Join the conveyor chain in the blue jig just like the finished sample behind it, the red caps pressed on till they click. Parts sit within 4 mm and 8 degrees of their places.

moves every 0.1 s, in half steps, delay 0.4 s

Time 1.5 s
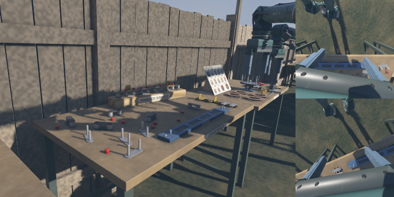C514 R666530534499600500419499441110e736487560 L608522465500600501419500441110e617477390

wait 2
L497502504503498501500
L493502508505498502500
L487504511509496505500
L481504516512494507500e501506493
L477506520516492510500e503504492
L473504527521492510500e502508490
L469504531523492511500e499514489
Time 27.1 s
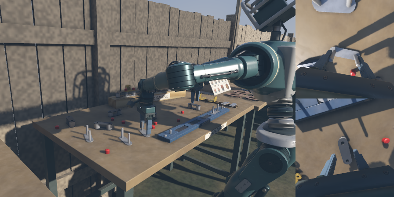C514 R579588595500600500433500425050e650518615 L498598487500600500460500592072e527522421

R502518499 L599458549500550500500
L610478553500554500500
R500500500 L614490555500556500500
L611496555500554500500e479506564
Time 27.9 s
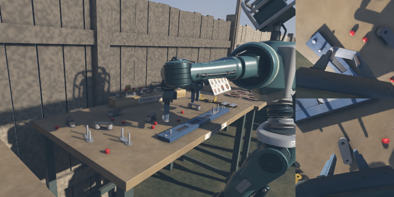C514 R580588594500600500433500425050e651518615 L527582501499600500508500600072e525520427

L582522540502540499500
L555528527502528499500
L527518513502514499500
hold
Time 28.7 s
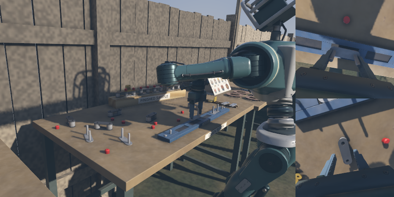C514 R580588595500600500433500425050e651518615 L564588520500600500566500575072e520526460

L499500498
hold
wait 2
R497512503 L499506498
R493526504500498500500 L500512497498498501500
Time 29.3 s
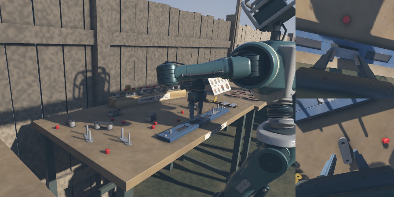C514 R580588595500600500433500425050e651518615 L564588520500600500566500575072e520526459

R494538502 L502518499
R498542501 L500518500
R500536500 L500516500
R500522500500500500460 L500514500
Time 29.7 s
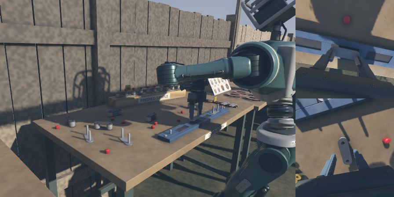C514 R579590595500600500434500425050e650518615 L564589519500600500566500575072e521526459

R500510500500500500460 L500512500
R500502500500500500460 L501508502
R500500500500500500464 L501504502
hold
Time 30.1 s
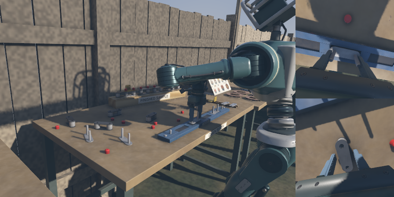C514 R578597595500600500434500425049e649522614 L564593519500600499566501576072e521528460

hold
R504476499500508500500 L500502500502500499520
R512452495500518500500
R523444490500534500500
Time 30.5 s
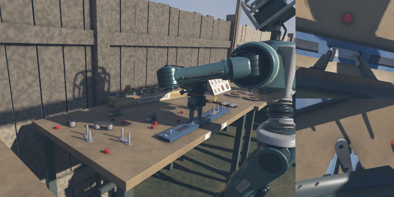C514 R578598595500600500434500425030e649523614 L564594519499600499566501575072e521529460

R536452487500550500500
R542462485500560500500 L500498500
R544474483500560500500e536484508 L500490500
R544480483502560499500e532484507 L499470498
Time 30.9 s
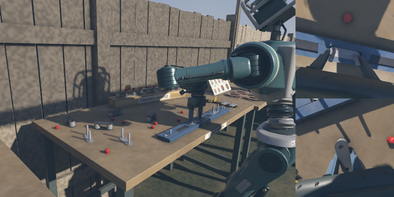C514 R580592595500600500427500432030e650521615 L564595520500600500566500575086e521529460

R544482483502560499500 L497452497
R544484483500562500500 L482440489498492501500
R542486485500562500500 L461438476498484501500
R544486483500562500500 L435452459500472500500
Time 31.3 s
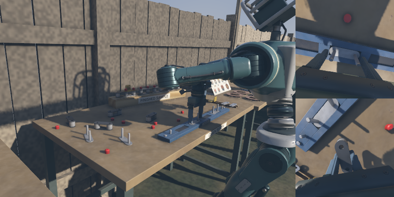C514 R590585591500600500405500470030e658517617 L564593519500600500566500575092e521529459

R544486483500560500500 L412474444500462500500
R542486485500560500500 L401490438500458500500e516480388
R539486484499558498500 L401498438500456500500
R534488487499548498500 L401504438498456501500
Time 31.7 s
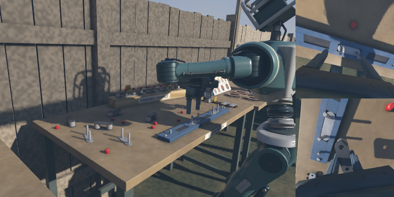C514 R601582587500600500402500522030e669515618 L556579514500600500556500583092e520521449

R526492490500534500500 L400508436498458501500
R512496495502518499500 L401508438498458501500
L401508438498456501500
R500498500 L401508438500456500500
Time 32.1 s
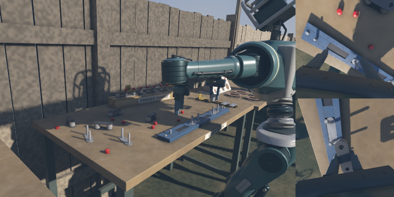C514 R609579584500600500418500557030e675515618 L537578502500600500529500596092e523519431

L401506438500458500500
L401506438498458501500
L402510439498458501500
L402512439498458501500
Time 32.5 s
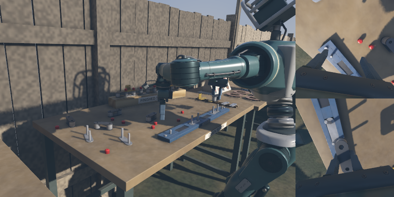C514 R611579584501600500425500566030e677515618 L515580488500600500496500600092e529518416

L408512442501460502500
L427516455501468502500
L448520468498478501500
L474514485498490501500e492498509
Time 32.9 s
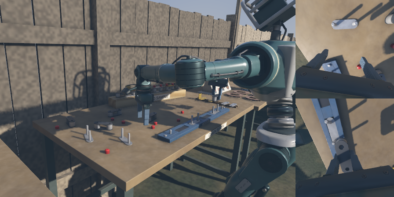C514 R611579584501600500425500566030e677515618 L493581473501600500464501593092e532518411

L492504497
hold
hold
R511500491498500501500 L499514498500498500500
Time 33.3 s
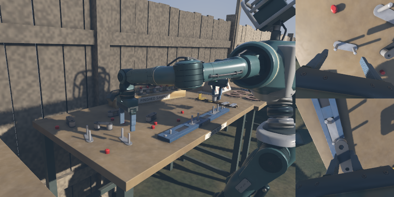C514 R611579584501600500425500566030e677515618 L478585464501600500445500583092e531518413

R521500482e516496500 L499530498
R527504479500502500500e516496500 L500544500
R523508480500502500500 L501548502
R514510488 L501540502
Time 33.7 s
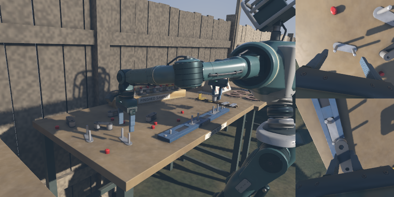C514 R611579583500600500425500566030e677515618 L478585464500600500445500583092e531518413

R506512498 L500526500500500500460
R502514499 L500514500500500500460
R500516500 L500504500500500500460
R500524500 L500500500500500500460
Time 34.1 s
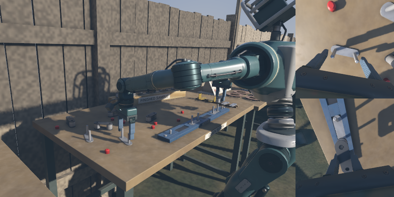C514 R617581579500600500425500567030e681515618 L478595464500600500444500583092e530521415

R500532500 L500498500500500500460
R500536500 L500498500500500500490
R500534500 L500498500500500500490
R502526499 L500498500500500500490
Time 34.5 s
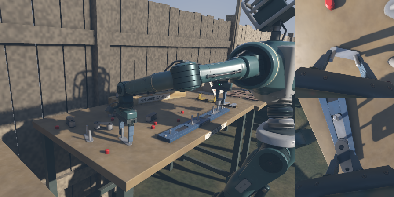C514 R617585579500600500425500567030e680517618 L478597464500600500444500583072e530521415

R502518499
R500508500
L500500500
hold
